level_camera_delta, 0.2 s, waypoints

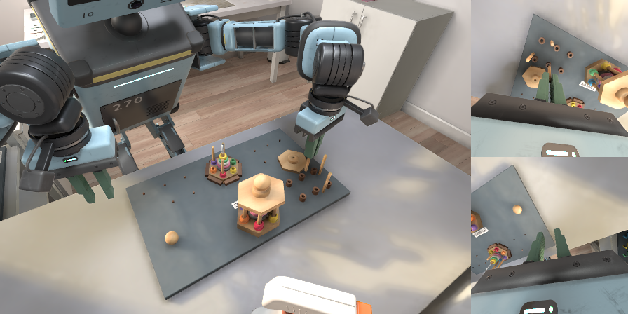R -237 365 276, 0 100 0, -95 0 -31, 21. L 178 411 432, 0 100 0, -74 0 -67, 6. Base. Camera 531, 0 71 71, 100 -1 0

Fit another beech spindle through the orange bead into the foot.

L453491504500482500495 B500500500
